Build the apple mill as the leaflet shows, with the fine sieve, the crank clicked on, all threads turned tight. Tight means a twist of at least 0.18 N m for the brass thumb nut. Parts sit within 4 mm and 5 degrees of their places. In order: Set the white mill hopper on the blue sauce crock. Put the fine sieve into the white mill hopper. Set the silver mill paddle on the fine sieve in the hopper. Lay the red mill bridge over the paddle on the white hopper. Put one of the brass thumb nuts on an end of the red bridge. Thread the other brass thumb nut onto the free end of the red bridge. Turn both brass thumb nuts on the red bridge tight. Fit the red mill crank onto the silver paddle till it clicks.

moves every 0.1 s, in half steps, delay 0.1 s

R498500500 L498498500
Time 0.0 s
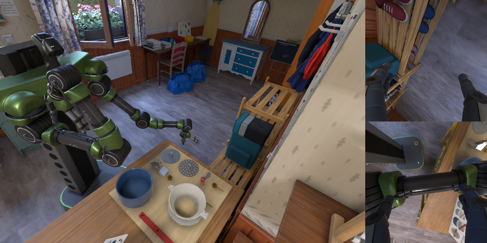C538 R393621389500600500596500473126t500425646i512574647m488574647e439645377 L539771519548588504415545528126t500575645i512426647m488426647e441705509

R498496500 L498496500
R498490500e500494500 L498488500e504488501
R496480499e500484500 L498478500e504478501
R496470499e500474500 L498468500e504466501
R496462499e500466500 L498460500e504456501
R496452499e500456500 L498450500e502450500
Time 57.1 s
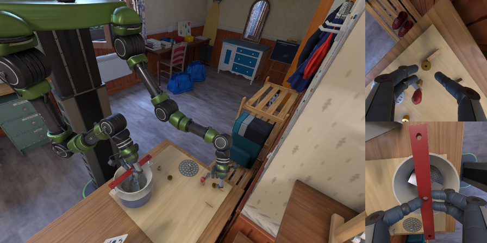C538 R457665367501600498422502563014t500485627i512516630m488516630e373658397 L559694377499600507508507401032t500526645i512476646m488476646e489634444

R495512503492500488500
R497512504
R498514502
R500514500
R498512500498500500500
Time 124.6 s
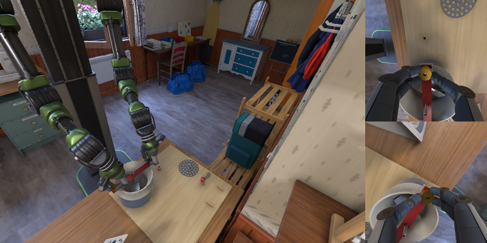C538 R442669349490599501401490507015t500484644i512515646m488517646e365603407 L474669385493599508566511426015t500516644i512483646m488486646e430602472

hold
Rt500517492i500485494m500484493 L497496506t500485494i500514495m500511496
R498492500498504500500t500499500i500499500m500499500 L497496508502504502500t500501500i500501500m500501500
Rt500498500i500501500m500501500 Lt500501500i500499500m500499500
R498492500t500498500i500503500m500502500 Lt500502500i500497500m500497500
Rt500498500i500504500m500503500 L499488506t500502500i500496500m500496500
R500498502500502502500t500495500i500508500m500506500 L501472504500498500500t500506500i500493500m500491500
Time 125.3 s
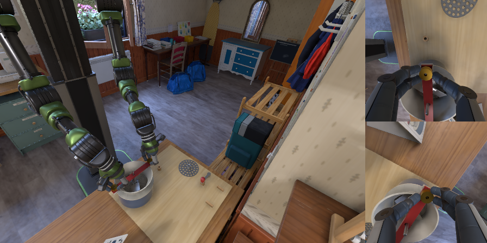C538 R442668349490600501401490508022t500480644i512518646m488520646e365603407 L473668386492599509565512425022t500520645i512480646m488483646e430602472

R498490502t500492501m500507500 L509462508500480500500t500507500i500495500m500490500
R497474504t500495501m500505500 L520462512500452500500m500493500
R490450500500500498500t500497501m500502500 L532468517500424500500i500498500
R476430498501502496500i500502500 L539474523500404498500t500501501
R463416494499506496500 L542478525502394498500
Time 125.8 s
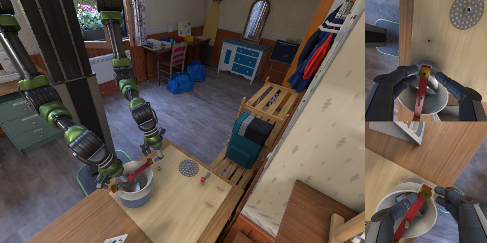C538 R441661349490600501401490509035t500474645i512525646m488526646e364603408 L478661388489599506587513453036t500527645i512475646m488474646e431602471

R453412492499508494500 L544482528502390498500
R455420492499508494500 L544484526500388498500
R463438494499506496500 L544486526500388498500
R474460496 L544488526500388498500
R486480500500502500500 L546488528500388498500
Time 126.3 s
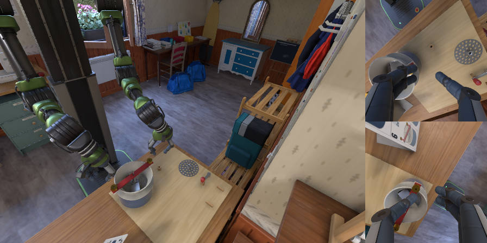C538 R433647347495600500401495514035t500473645i512526646m488526646e358606410 L487658393488599496594512532036t500527646i512474646m488474646e436597466

L544486528492390497500
L542486527483392493500
R500496502 L540488529473394489500
L538488529467394488500
L538488529463396492500
